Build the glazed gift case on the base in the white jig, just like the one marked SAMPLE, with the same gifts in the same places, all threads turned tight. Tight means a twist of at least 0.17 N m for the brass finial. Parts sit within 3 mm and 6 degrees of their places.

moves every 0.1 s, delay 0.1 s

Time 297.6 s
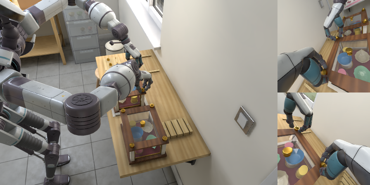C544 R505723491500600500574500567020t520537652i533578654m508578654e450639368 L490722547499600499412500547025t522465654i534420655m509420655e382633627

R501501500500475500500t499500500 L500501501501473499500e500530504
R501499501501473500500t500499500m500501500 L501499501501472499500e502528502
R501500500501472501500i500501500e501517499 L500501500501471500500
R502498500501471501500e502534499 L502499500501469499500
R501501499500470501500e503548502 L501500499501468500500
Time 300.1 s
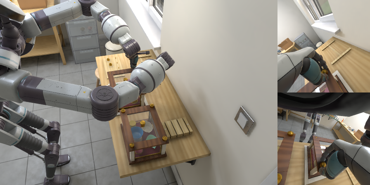C544 R505723491500600500406500535019t521537653i534577654m509576655e462663402 L490723546501600499511499401017t522461654i534424655m509424655e416636596

R500501500500509500500t500502499i500501500m500498499 L500500500500509500500t500487497i499504498
R500500500501517500500t501508498i500499499m500495499e496500481 L500500500500517500500
R500500500501528500500t501512497i499496498m500493498 L499500501500529500500i499505498e485488517
R500500499501539500500t502514496i499494498m500492497 L499499501500541500500t501488497m499505498
R499499499501545500500e485498452 L499499501500547499500t502486496i499506498e470489532
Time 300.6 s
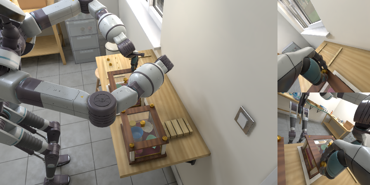C544 R505723491500600500423500564016t521539653i534576654m509574655e461663394 L490723546500600500477500403015t521459653i534424654m509425654e412634600

R499499499501547500500 L499499502499549499500t502485495m500506497
R499499500501545500500e483491456 L499499502499548499500e464495535
R499499500502542499500 L499500502499545499500
R499499500502539499500e486484469 L500499502499541499500e467500528
R499499500502535499500 L500499501499537499500
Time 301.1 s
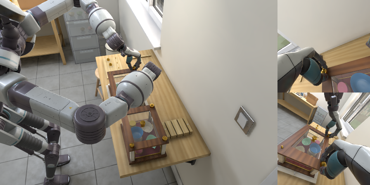C544 R505724491500600499494501600014t521540652i534576654m509574654e453659372 L490724547500600501411500455014t522458653i534424654m509425654e396630616

R499499500502532499500 L500499501498535500500e475501519
R499499501501531500500 L500499501498533500500e479499515
R499499501501529500500 L501499501498531499500e486490508
R499499501501527499500e497497495 L500499501499529500500
R499499501500527499500 L500499500499528500500
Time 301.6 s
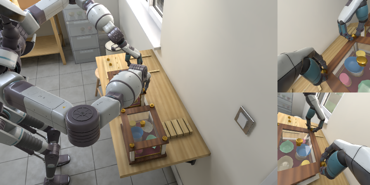C544 R505724491499600500550500587014t520539652i534575654m509573654e449651364 L490724547500600501401500515014t522458653i534424654m509425654e385629624

R500499501500526499500 L501499500499527500500
R500499502500524499500 L501499500499526500500
R500499502500523499500e504500508 L501499500499524500500e499517506
R500499502500523499500 L501499499499524500500e498534508
R500499502500524499500 L501499499499526500500e498549509
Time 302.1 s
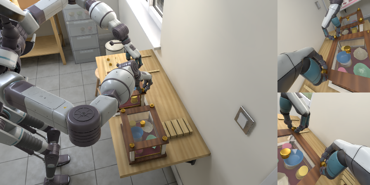C544 R505724491499600501583500555014t520539652i534575654m509573654e450653366 L490724547500600501419500559014t522459653i534424654m509425654e383629626

R500499502499527500500t504513497 L500499499499529500500
R501499502499529500500e511500522 L500499499499531501500
R501499502499532499500 L501499499500534501500
R500499501499536499500e514501532 L500499498500538500500
R501499501499540500500 L500499498500542500500
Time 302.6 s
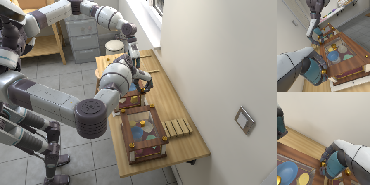C544 R505724491499600501600500505014t521539653i533574654m509573654e454654375 L490724548501600500465500594014t521459653i534425654m509425654e386649626

R501499502499543500500e516504545 L501499498500546501500
R501499502499546499500 L500499498501549501500
R501499502499547499500e514493551 L500499498501550501500e542503461
R501499502498545500500e512474550 L500499497502548501500
R501498501498537500500e509468543 L500499498502538501500e531493466
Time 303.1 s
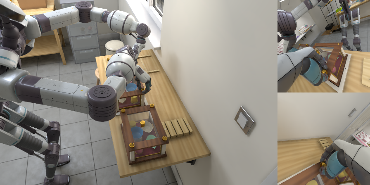C544 R505724491500600502572501431014t521539653i533574654m509573654e462656396 L491724547502600498549501587014t522459653i534425654m509425654e403657612

R501498501498526500500e505475532 L499499498502526501500
R502498501499514500500 L499499498502514501500
Le505495494
L499499499
hold
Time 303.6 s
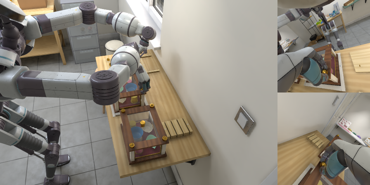C544 R504724491500600500546501411014t521539653i533574654m509573654e464646408 L491724547501600499575500566014t522460653i534425654m509426654e412655602

Rt503509497i500498499m499495498e500495502 Lt500489497i499504499m500503499
R501498500500497500500t501503500i500499500m500499500e500491502 L499499499501497501500t500497500i500501500m500501500
R501498500500492500500t500499500i500501500m500501500e499484499 L498499500501492501500t500501500i500499500m500499500
R501497500500485499500e497478492 L498498500501484500500
R501496500500476499500t500499500i500501500m500501500 L499498501501475500500i500499500m500498500
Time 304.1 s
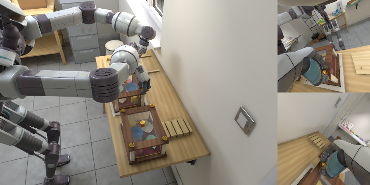C544 R505724491499600500553500415017t520538653i534575654m509574654e464642408 L490723547500600500569500572017t522462654i534425654m509425654e412654602

R500497500500465500500i500502500m500501500e494486472 L499498502501463500500t501499499i500498500e473499529
R499500499500457501500t500499499i500502500m500502499e492497461 L498500502500454500500t501501500i500497500m500497500
R499499499500453500500 L498500502500450500500t501501500i500497500e459494538
R499499499501454500500 L498500501499450499500t501501500i500499500
R500498499502457500500i500501500m500503500 L500498501499453498500t500501500e463484529
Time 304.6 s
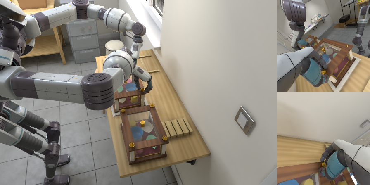C544 R505723491500600499596500471021t521536652i534577654m509577654e460637393 L490723547499600502501498600022t522464653i534421654m509422654e398653617

R499501498502459500500t500500501i500502501 L498502501499457499500m500499500
R500500499502464500500m500502501 L499499501499462499500t499500500i500499500e477477515
R501499499501470500500t501500501 L499499500499468499500m500499500
R501500499501473500500i500501500e491499481 L499500500499471499500
R500501500501474500500 L499501501500472499500m500499501e493472501
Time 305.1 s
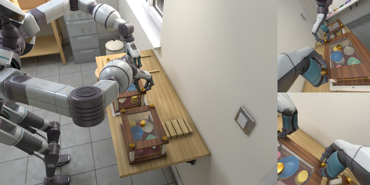C544 R505723491500600499593500536024t521535653i534579655m509580655e453637375 L490723547499600500436499577023t522464653i534420654m509421654e384642627

R500500499501475501500 L500500501500473499500
R501499499501476501500 L500499500500474499500e496485500
R500500499501476501500 L498502500500474500500e497507503
R501499500501476501500 L499501500500474500500e496522506
R501500500501475501500 L500501500501473499500e498530505
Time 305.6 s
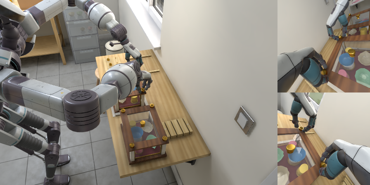C544 R504723491500600499567501574024t521535653i534580655m509580655e450635369 L490723547499600499407499537024t522464653i534420654m509420655e382634628

R502498501501474500500 L501498500501472499500e504527500
R501501500501474500500e501520497 L501500500501471499500
R500503499500472501500e502540496 L500501500501470500500
R501499499500470501500 L501498498501468499500
R500502499500469502500 L500502499501466500500
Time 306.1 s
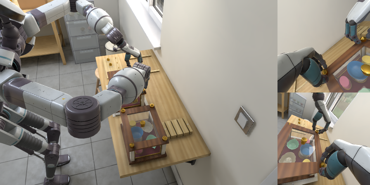C544 R505723491501600500523500597024t521535653i534580655m509580655e450643367 L490722547500600499401500485024t522464653i534420654m509420655e384644627

R501500501500466501500e508536516 L501501500501463500500e529503480
R500500501500461501500 L501500501501458500500
R500501500500457501500 L501500499502454501500e538502469
R501500501500454501500 L501500498502452501500
R500500501499453501500 L502500498502451501500e538505463
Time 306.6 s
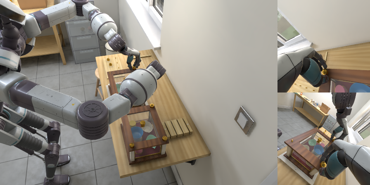C544 R505723491501600501454499589024t521535653i534580655m509580655e455659377 L490723547501600498438499421024t522464653i534420654m509420655e398647617

R500500502498453501500 L501501499502450501500e537488459
R500499502498458501500 L501500499502456501500e532471460
R499501501498467501500e510492539 L500500500502466501500e523469466
R499502500498479500500 L500501500502478501500e514479478
R499500500498491500500
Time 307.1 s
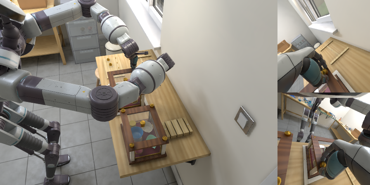C544 R505723491500600502407499536024t521535653i534580655m509580655e462660399 L490724546501600499509498400024t522464653i534420654m509420655e414640598

hold
R500500500
L500499501
hold
L500500500500499500500
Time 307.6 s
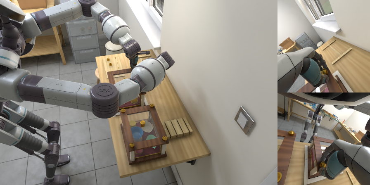C544 R505723491500600501405499532024t521535653i534580655m509580655e463659402 L490723547501600500513500401024t522464653i534420654m509420655e416637595

L500499500
hold
hold
hold
R500500500500501500500t500505500i500497500m500496500 L500500500500501500500t500496500i499502501m500504500
Rt500506500i500495500m500495500 L500501500500502500500t500495500i499504501m500506500
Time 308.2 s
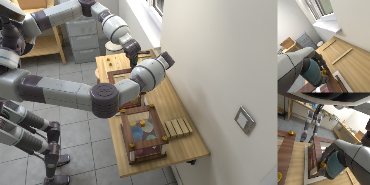C544 R505723491500600501405500532024t521535653i534580655m509580655e463659402 L490723547501600500514499401024t522464653i534420654m509420655e416637595

R500501499500502500500t500506500i500495500m500495500 L500500500500502500500t500495500i500505500m500506500
R500501499500503500500t500500499i500495500m500495500 L499500500500503500500t499500500i500507500m500506500
R500500500500503500500i500497500m500499500 L499500500500504500500i500502499m500506499
R500500500500505500500t501507498i500498499m500497498 L500500500500505500500t500494498i499504498m500502498
R500500500500512500500t501514497i499497498m500495497 L500500500500512500500t501487497i499505498m499503498
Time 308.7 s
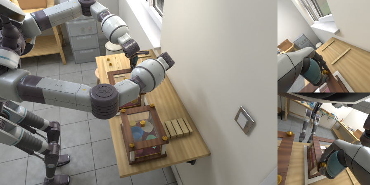C544 R505723491500600500407500537017t521538653i534575655m509575655e463659401 L490723547501600500508500400016t521463654i534424655m509428655e415637596

R500500500500521500500e495499477 L500500499500521500500t501483495i499508497m499504497e489491510
R499500500501533500500t501511498i499496499 L500499500500533499500i499507498
R499500500501542500500t501511497i499495499e487497454 L499499501499544499500i498508498m500505498e474487528
R499500500501546500500t501513496i499494498m499494497 L499499501499549500500t502488496i498507498
R499500500501546499500t502514496i499493498m499493497e483491453 L499499502499549500500t502487496m500506498e464493535
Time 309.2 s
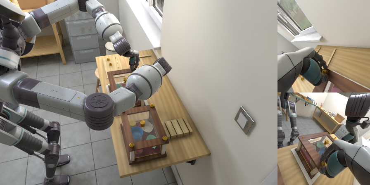C544 R505723491500600499440501580014t521541653i534575655m509575654e459659388 L490723547500600500453500412013t521459653i534424655m509427654e408633604

R499500500502544499500 L499499502499546499500i499508497
R499500500502541499500e485484467 L499499501499543499500e465499531
R500500501502537500500m500494498 L500499501499539499500
R500500501502532499500e491479483 L500499501498535499500e473499520
R500500500502529499500 L500499500498532500500
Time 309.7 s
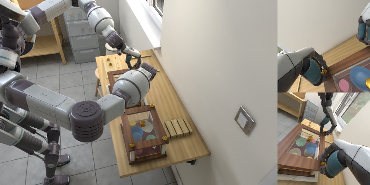C544 R505724491499600499512501599013t522541653i534575654m508574654e452651369 L490723547500600501404501472013t523459653i535424654m509427654e392631620

R500500501501529499500 L500499500498531500500e482497512
R500500501501528500500e497495495 L499499500498530500500e486490507
R499500501500527499500e497514493 L499499500499530500500
R500500501500527499500e499526497 L499500499499529500500
R500500501500526499500 L499499499499527500500
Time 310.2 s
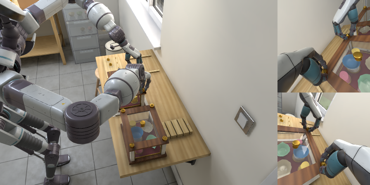C544 R505724491499600500560500580013t522540653i534574654m509574654e449647365 L490724548500600501404500528013t522458653i535424654m509427654e384627625

R500500501500524499500 L500499500499525501500
R500500501500523499500 L500499499498524501500e498522506
R501500501500523499500 L500499498498524500500e495541511
R501500501499525499500 L499499499499527500500e499551508
R501500501499528500500 L499499499500530501500
